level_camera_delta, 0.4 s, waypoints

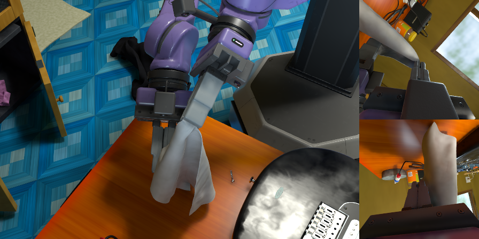R -19 647 384, -7 49 -87, 100 0 -8, 5. L 28 516 387, -40 25 -88, 31 -87 -39, 2. Camera 1480, 1 80 59, 100 -2 0

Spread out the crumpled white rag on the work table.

R478496510506489499495 L500500500500502500498
